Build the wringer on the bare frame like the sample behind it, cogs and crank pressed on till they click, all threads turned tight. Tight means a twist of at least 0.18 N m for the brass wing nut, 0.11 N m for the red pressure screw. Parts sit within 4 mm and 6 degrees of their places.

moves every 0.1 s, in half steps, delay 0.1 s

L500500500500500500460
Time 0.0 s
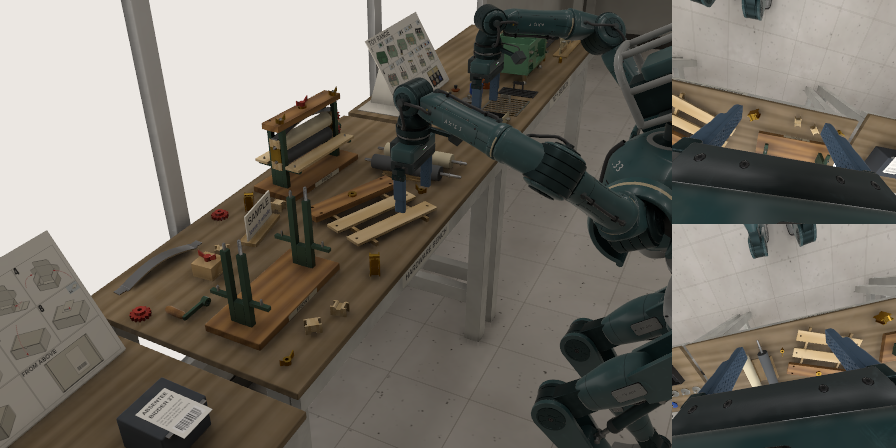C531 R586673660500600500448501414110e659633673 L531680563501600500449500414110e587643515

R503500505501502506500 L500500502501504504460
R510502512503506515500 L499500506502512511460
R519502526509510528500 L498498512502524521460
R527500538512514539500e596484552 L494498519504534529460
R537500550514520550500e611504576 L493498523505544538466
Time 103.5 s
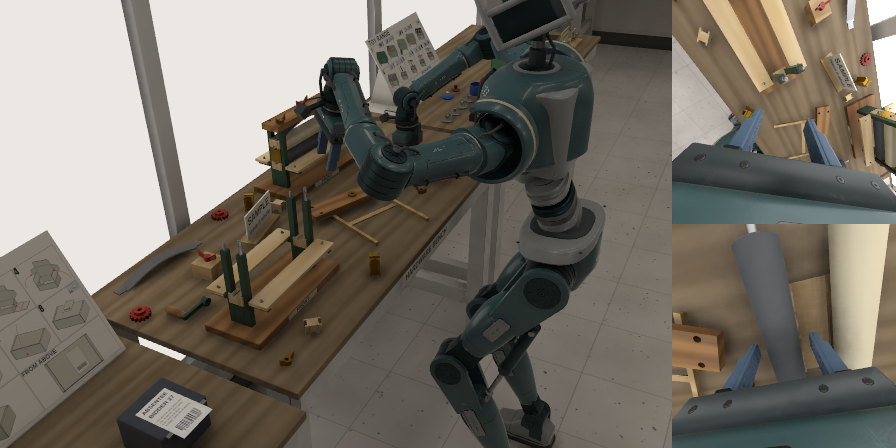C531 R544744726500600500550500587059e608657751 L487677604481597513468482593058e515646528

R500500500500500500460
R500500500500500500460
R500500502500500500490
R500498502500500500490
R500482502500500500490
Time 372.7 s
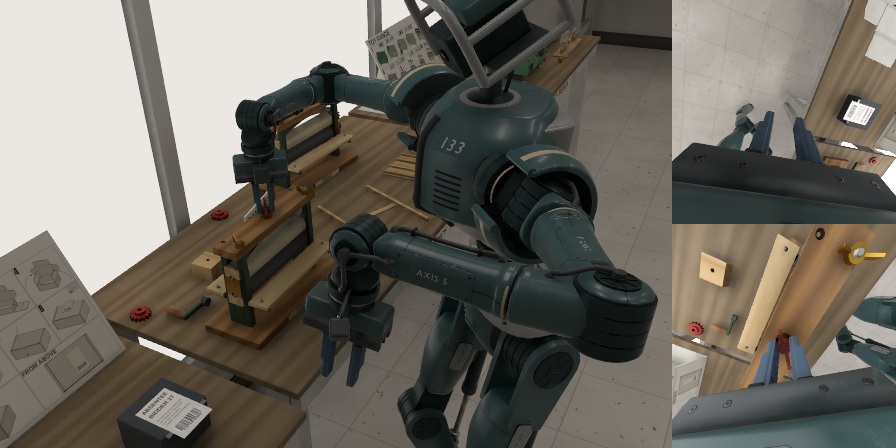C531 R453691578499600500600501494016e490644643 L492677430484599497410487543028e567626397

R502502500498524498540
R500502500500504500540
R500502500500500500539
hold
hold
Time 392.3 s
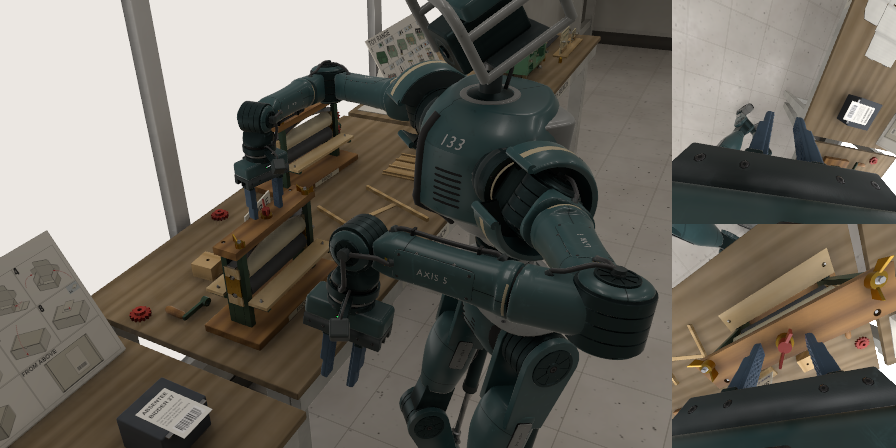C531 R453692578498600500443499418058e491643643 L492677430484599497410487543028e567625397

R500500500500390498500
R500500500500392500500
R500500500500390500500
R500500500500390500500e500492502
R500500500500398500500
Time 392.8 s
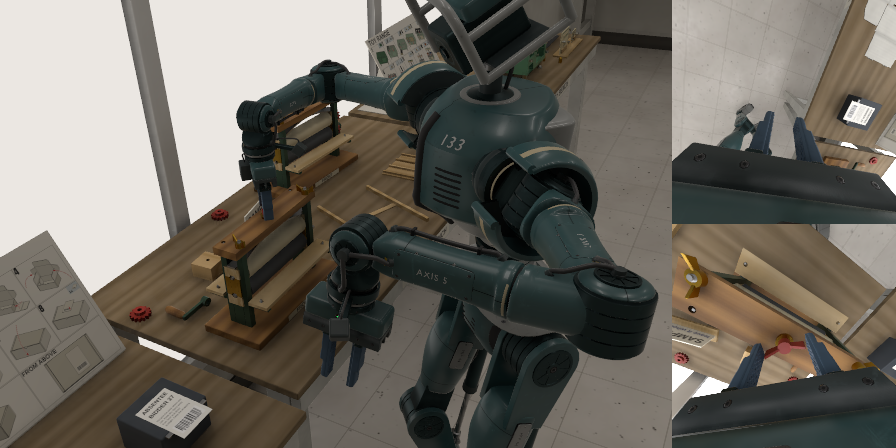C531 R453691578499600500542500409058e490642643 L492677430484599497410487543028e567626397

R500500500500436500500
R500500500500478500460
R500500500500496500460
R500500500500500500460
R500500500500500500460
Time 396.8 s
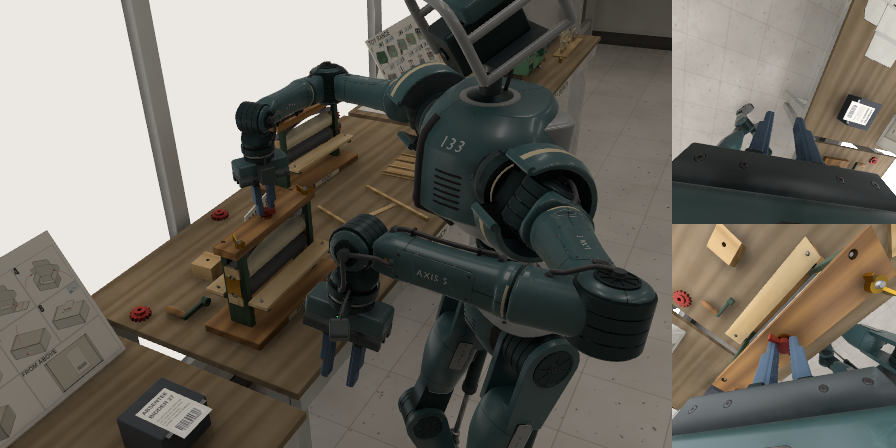C531 R453692578499600500595501530016e490644642 L492677430484599497410487542028e567626397

R502500500500504500540
R500500500500498500537
hold
hold
hold
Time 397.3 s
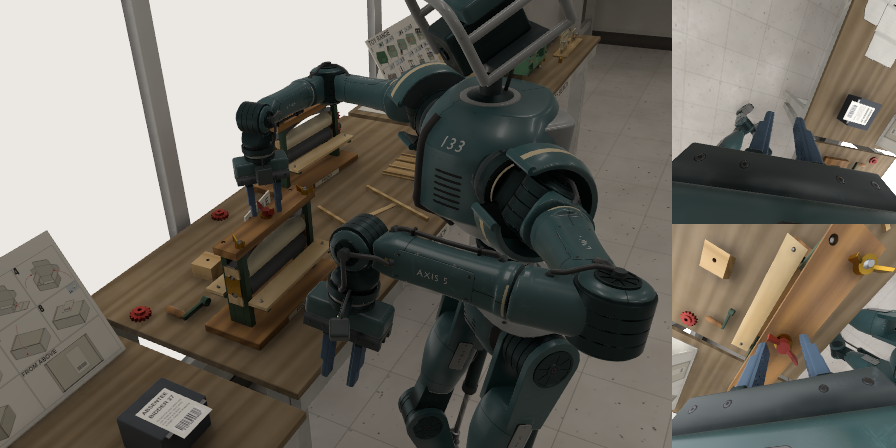C531 R453692578499600500596501526052e490644642 L492677430484599497410487543028e567626397

hold
hold
R500500500500492500500
R500500500500452500500
R500500500500408500500
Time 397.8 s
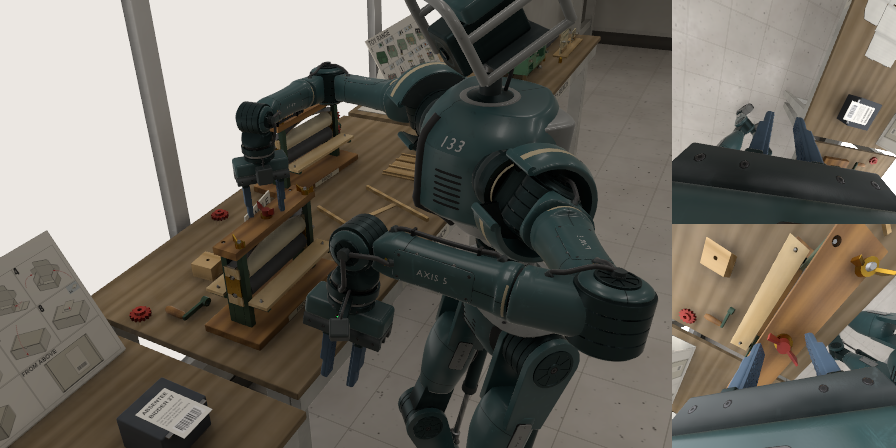C531 R453692578499600500591500541058e490644642 L492677430484599497410487543028e567626397

R500500500500388500500
R500500500500384500500e500496500
R500500500500384500500
R500500500500382500500
R500500500500382500500
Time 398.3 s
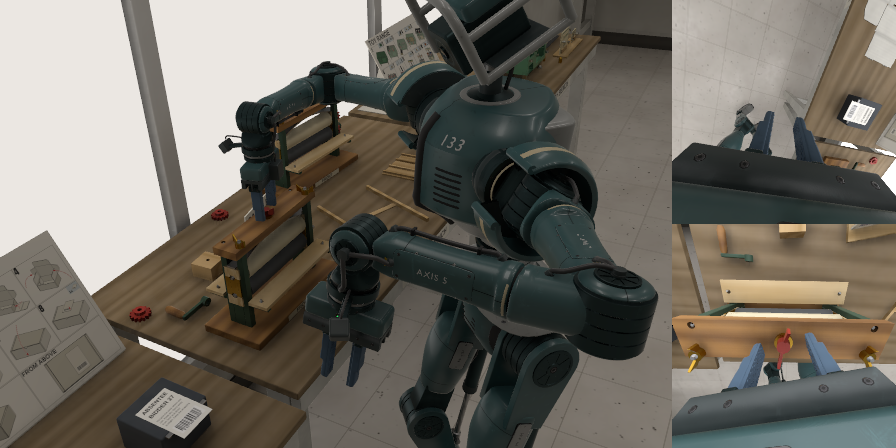C531 R453692578499600501506499600058e490644642 L492677430484599497410487543028e567625397

R500500500500384500500e502496502
R502500500500382500500
R502500500500384500500
R500500500500384500500
R500500500500392500500
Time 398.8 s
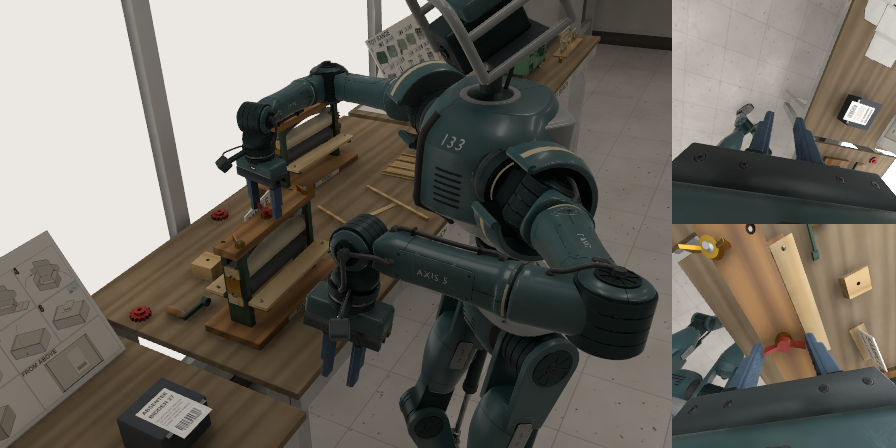C531 R453692578499600501413498550058e490644643 L492677430484599497410487543028e567625397

R500500500500434500500
R500500500500476500460
R500500500500496500460
R500500500500500500460
R500500500500500500460
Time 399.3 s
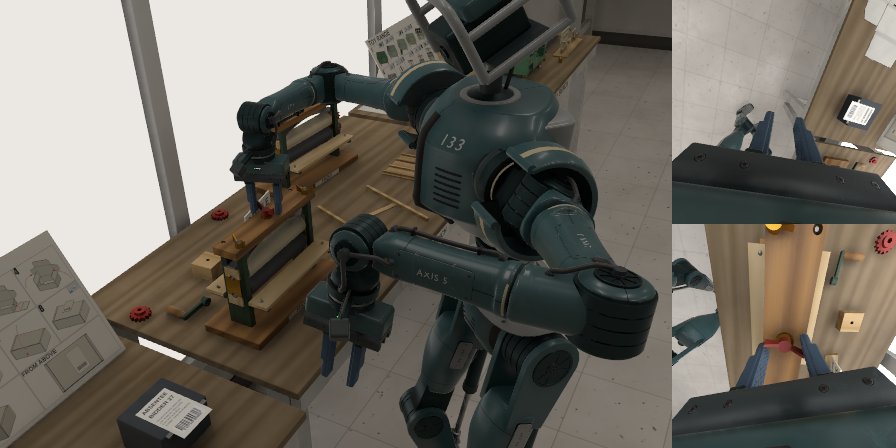C531 R453692578498600501403498522035e490644643 L492677430484599497410487543028e567625397

R500500500500500498465
hold
R502500498
hold
R502500498500504500500
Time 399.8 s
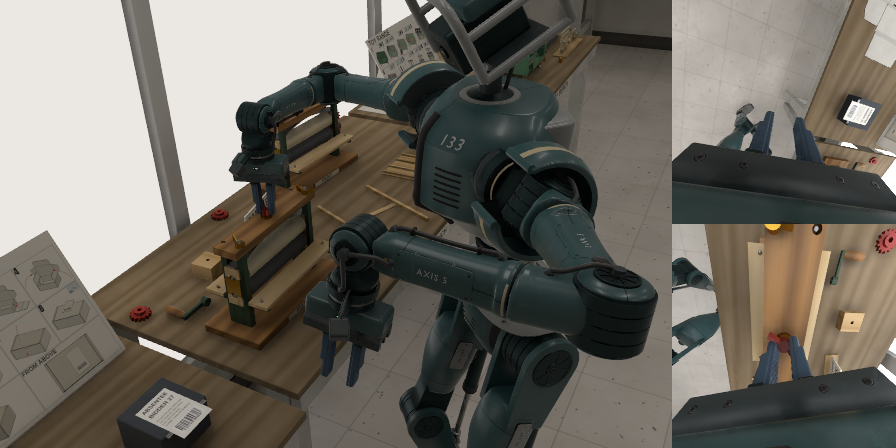C531 R453692578499600501402499522016e490644642 L492677430484599497410487543028e567625397

R502500498500526500500e500492502
R502500498500548500500
R502500498500558500500
R500500498500556500500
R500500498500536500500
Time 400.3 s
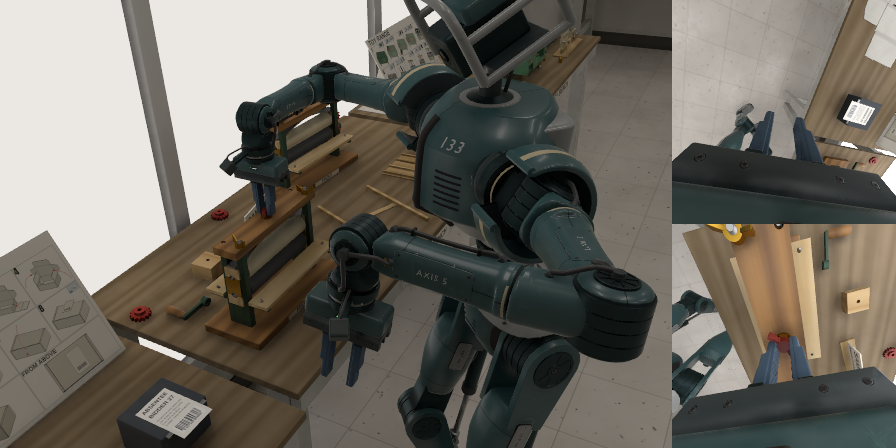C531 R453692578499600501419499558016e490643642 L492677430484599497410487543028e567626397

hold
hold
R500500500500542500507
R500500500500582500500
R500500500500598500500
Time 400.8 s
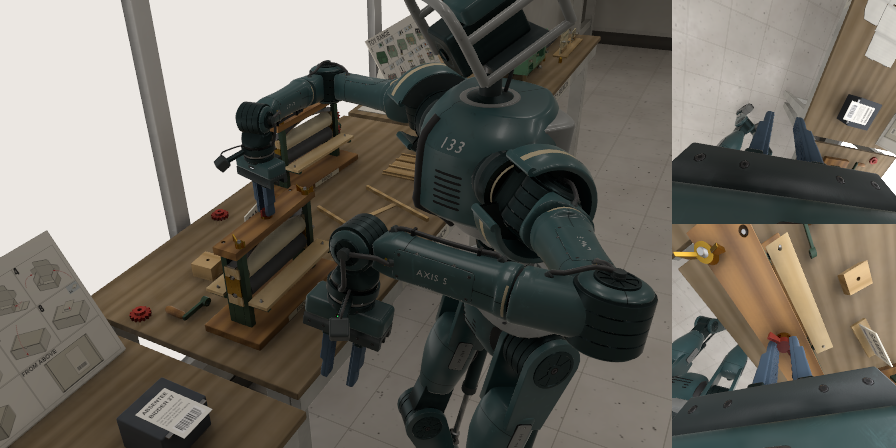C531 R453692578500600501444499583017e490644642 L492677430484599497410487543028e567626397

R500500500500592500500
R500500500500558500500
R500500500500520500507
hold
hold
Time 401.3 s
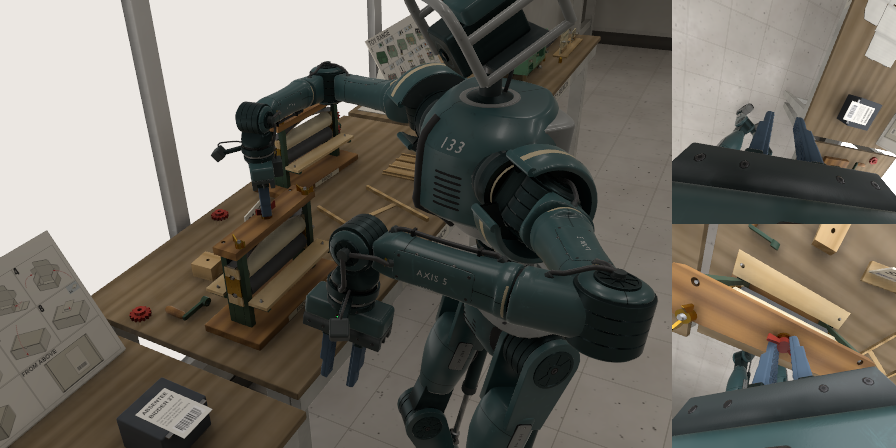C531 R453692578500600500484500599017e490644642 L492677430484599497410487543028e567626397

R500500500502512500500
R500500500502520500500
R500500500500516500507
hold
R500500500500508500507
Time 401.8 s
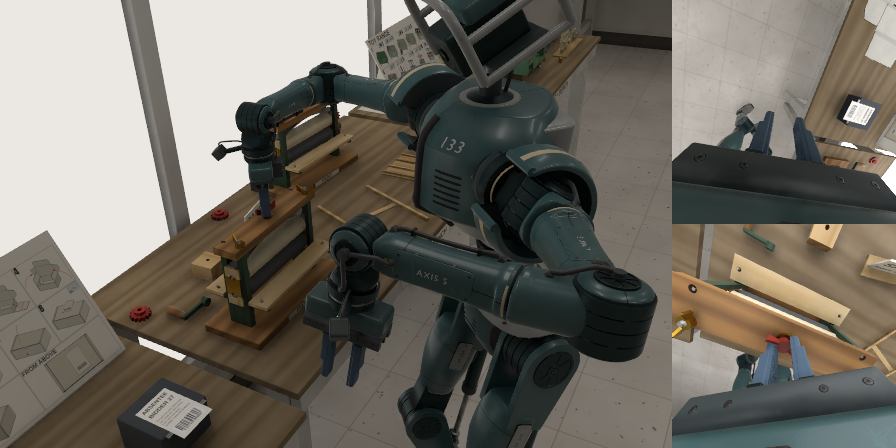C531 R453692578499600501491499600018e490644642 L492677430484599497410487543028e567626397

hold
R500500500500506500510
R500500500500506500509
R500496500
R500480500
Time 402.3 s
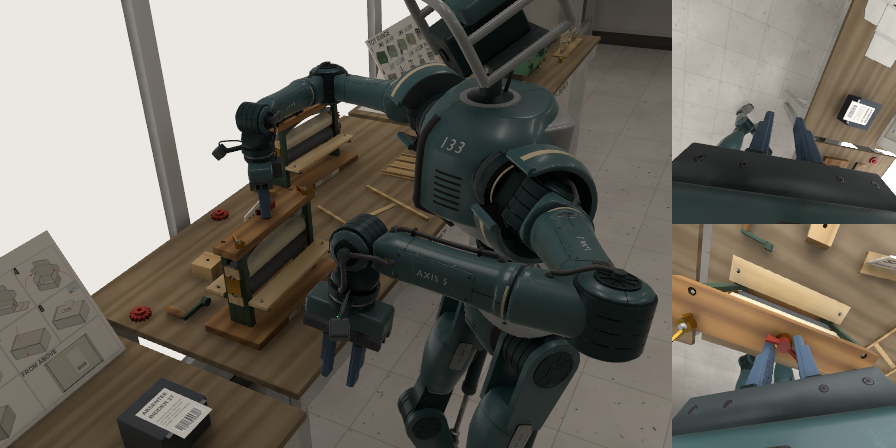C531 R453692578500600501494499600028e490644642 L492677430484599497410487543028e567626397

R500464500500500500500
R500460500
R500464500
R500480500
R500494500
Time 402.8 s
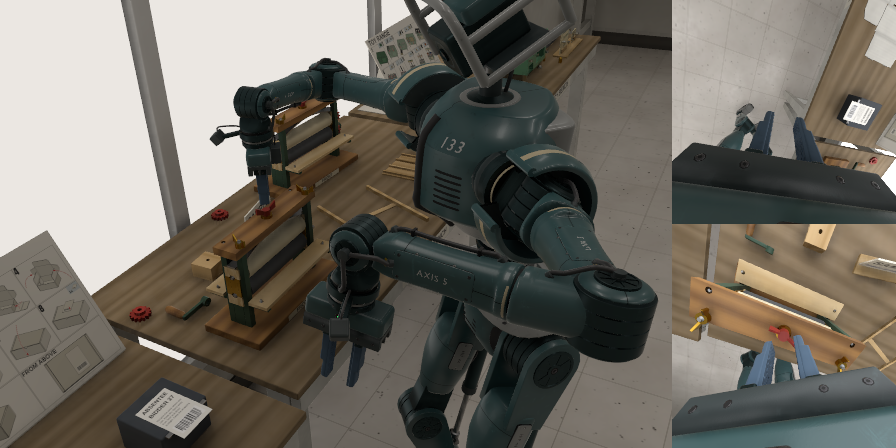C531 R453683578499600501494499600028e489642642 L492677430484599497410487543028e567626397

hold
hold
R489494524501504504518
R475488552504510509500
R462480578508516512500
R453476599509518514500e542484533
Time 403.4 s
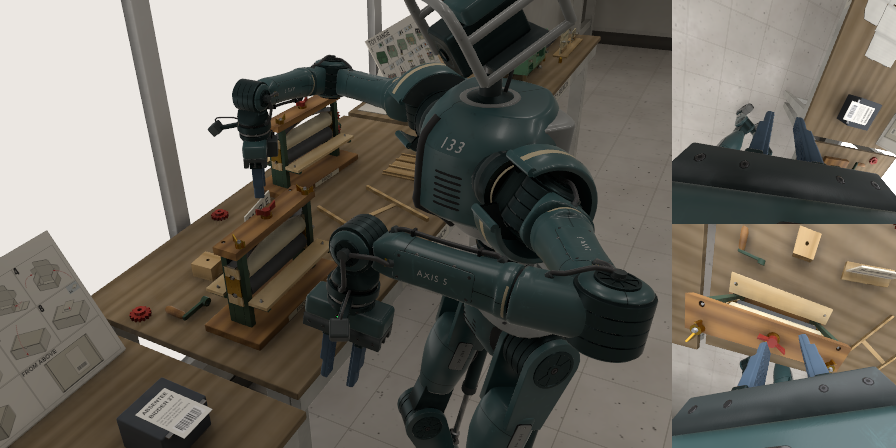C531 R448680588494600504501496600046e493641646 L492677430484599497410487543028e567626397

R447478612509522518500e546482534
R446482616511522518500
R445490617511522518500
R446496614508522520500
R444498615508522522500
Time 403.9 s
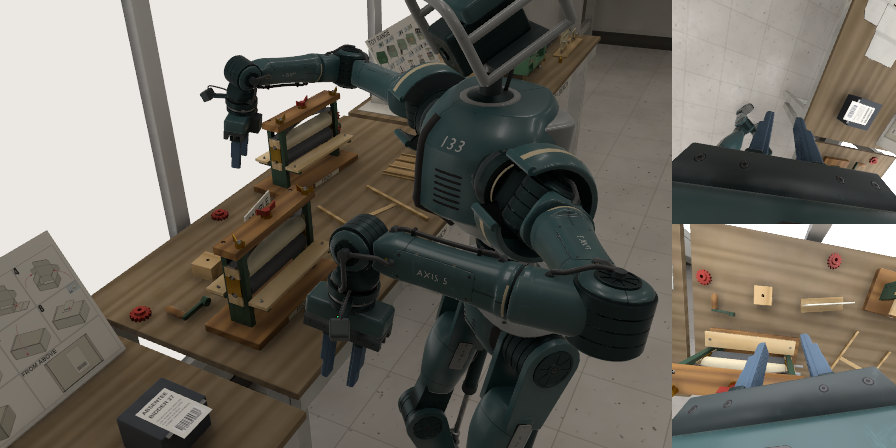C531 R433676619480597515523489597046e505638653 L492677430484599497410487543028e567626397

R444498615508522522500
R446500614506520522500
R446504614506520522500
R451526602506518522500
R458556587504516519500
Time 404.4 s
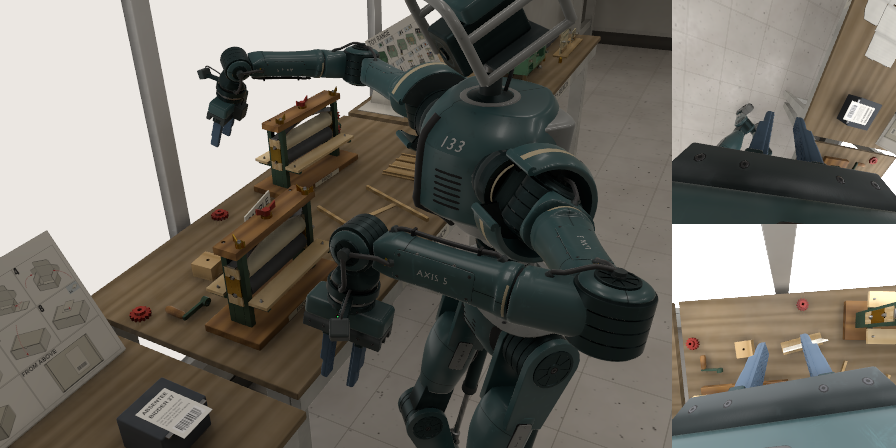C531 R420677648466591525541490591046e509638655 L492677430484599497410487543028e567626397

R466586569503512515500
R473606554502510513500
R477614542502508511500
R479614541502508511500
R479616541500508510500e475526485
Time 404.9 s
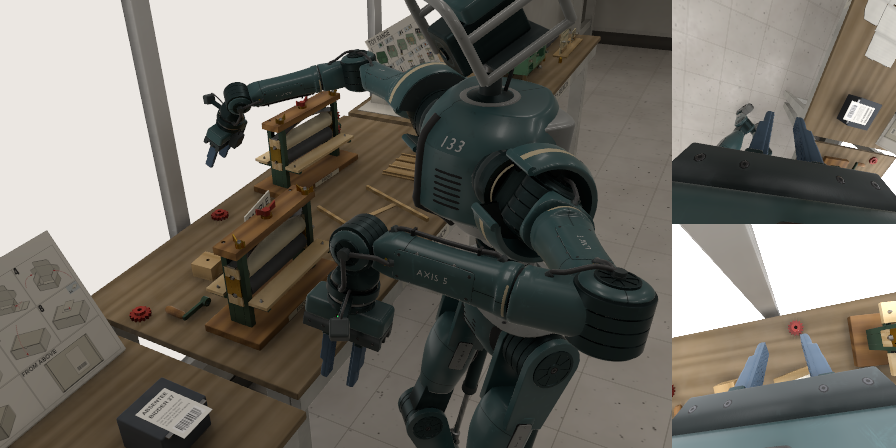C531 R412702665459586531551493586046e509641655 L492677430484599497410487543028e567626397

R478614540500506510500e464530478
R478614540500506510500
R480610537500506508500
R486588528501506506500
R488560518501504506500
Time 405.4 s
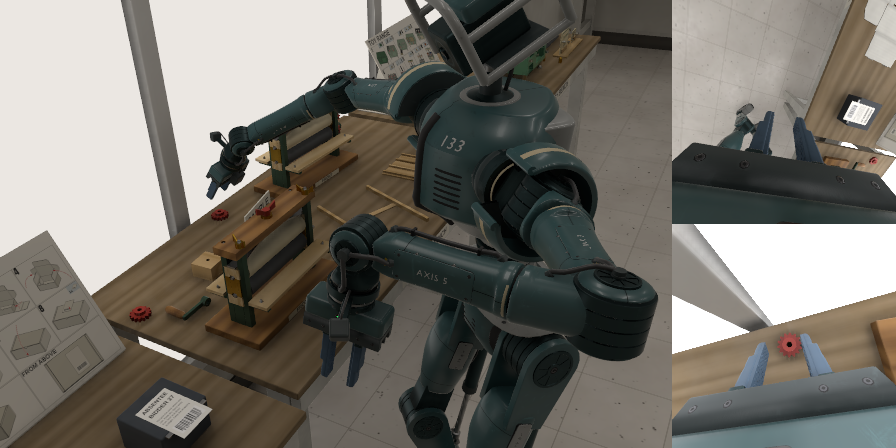C531 R407734677454582534557498582046e498654646 L492677430484599497410487543028e567626397

R492536509
R498518502
R498508500
hold
hold
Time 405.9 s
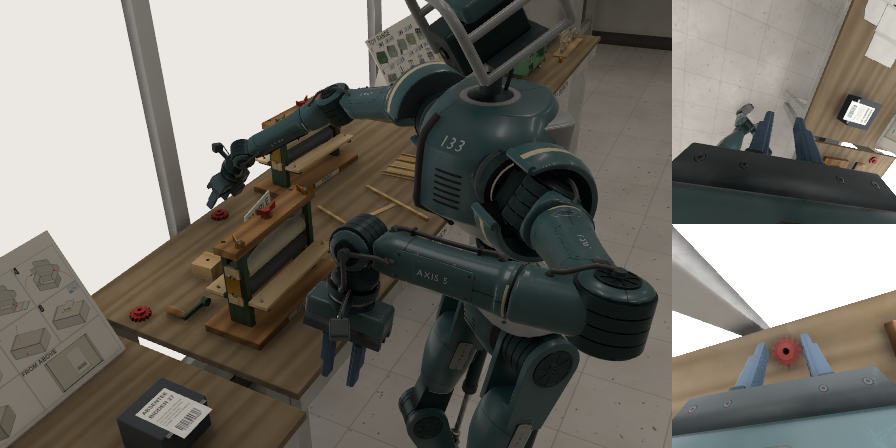C531 R406739679453581535558499582046e495658643 L492677430484599497410487542028e567626397

hold
hold
R500512498
R500526498500500502500
R498530498
R498524498
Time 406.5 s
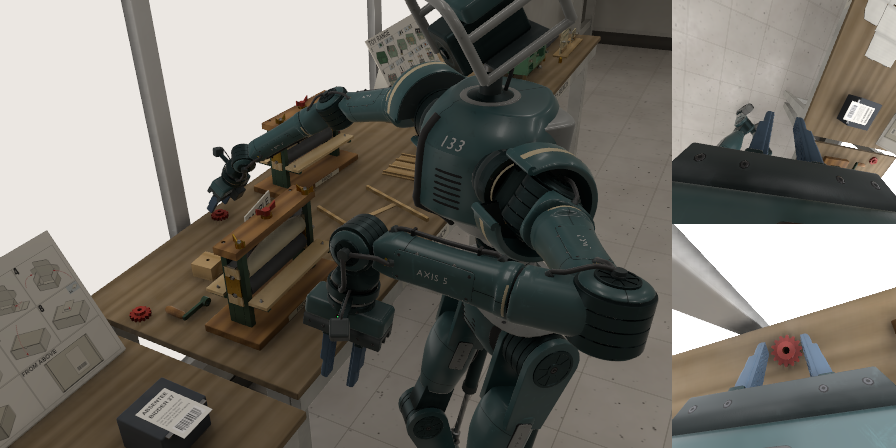C531 R406743678452581535558499582046e494661641 L492677430484599497410487543028e567626397

R500516498
R500510500500500500460
R500504502500500500460
R500500500500500500460
hold
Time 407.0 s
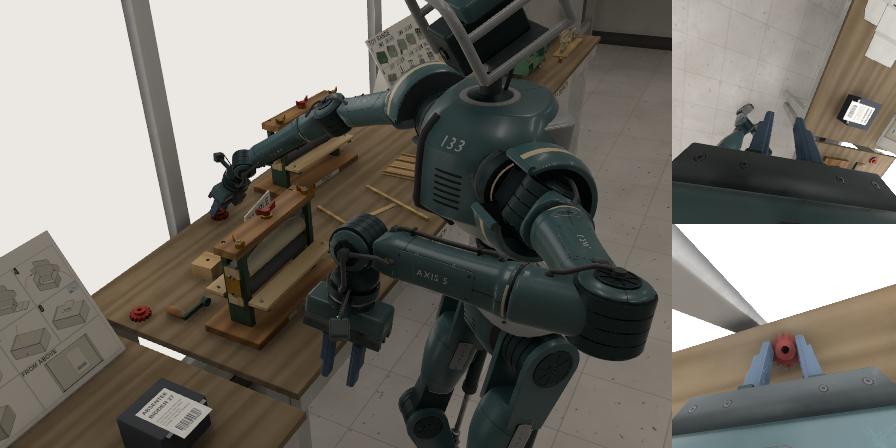C531 R406746678452581534558499582026e493662640 L492677430484599497410487543028e567626397

hold
hold
R500496500
R500482500
R500468502
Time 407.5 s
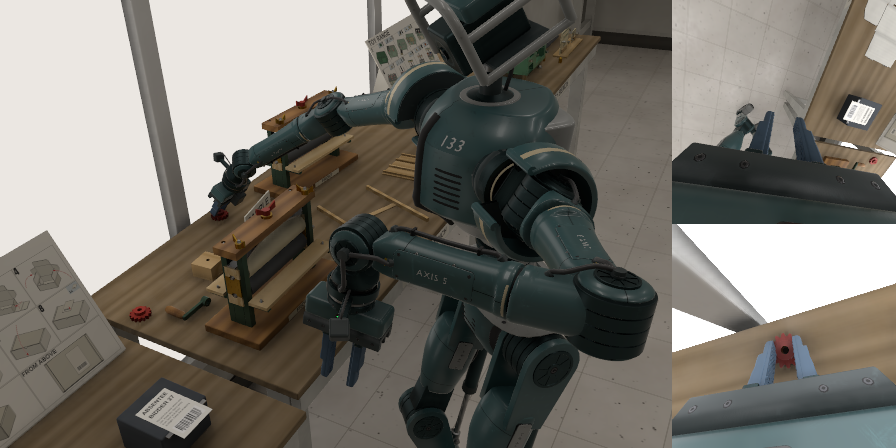C531 R406744678452581535558499582024e494661641 L492677430484599497410487543028e567626397

R502464500
R501466494498500500500
R505472475492500498500
R508478449485500495500
R512476419477498491500
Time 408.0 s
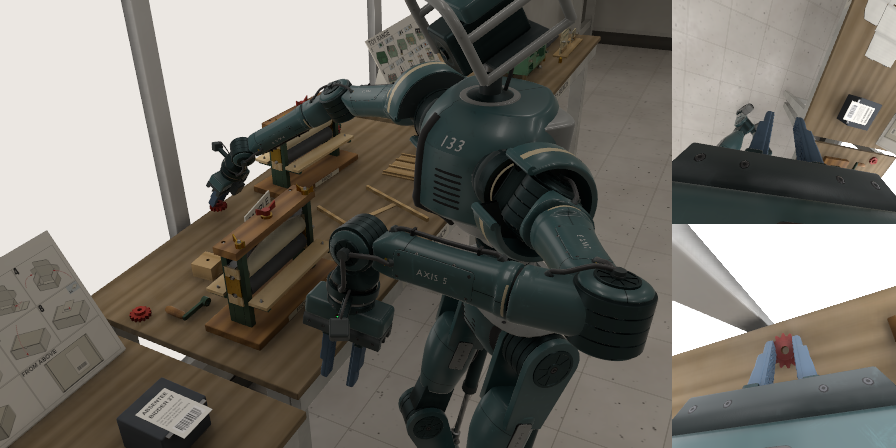C531 R407736673454583530558503581024e498655646 L492677430484599497410487543028e567626397

R517468395471498490500
R522464382467498489500
R523462378466498489500
R523462378466498487500
R521460376466498485500e498484502
